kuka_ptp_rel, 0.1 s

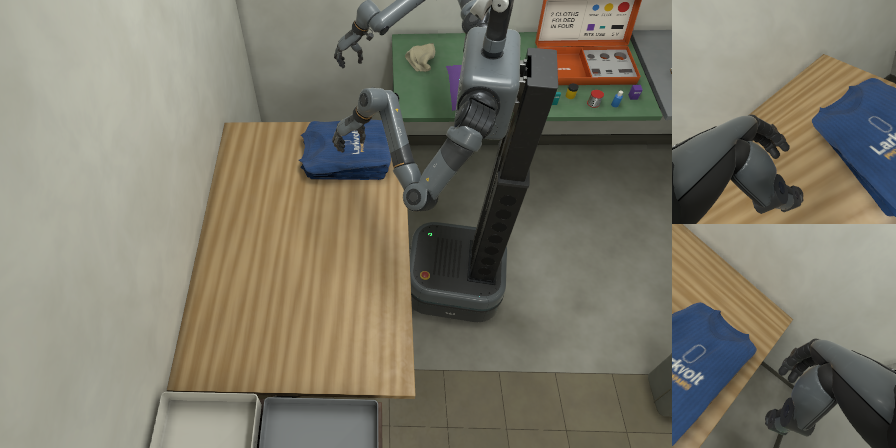R joints 61 91 -74 119 71 -49 41, 556 -304 307, -17 -3 -99, 97 19 -17, 52, tips 17 13 124, 27 81 124, 6 81 125, -16 82 121. L joints 22 33 -36 131 19 -109 63, 474 123 305, -17 -3 -99, -97 -18 17, 53, tips 17 -12 123, 27 -81 125, 6 -81 124, -16 -81 121. Torso joints 817. Base. Camera 187 1486 1758, 15 -56 -81, -98 -20 -5

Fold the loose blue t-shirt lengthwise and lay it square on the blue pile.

END
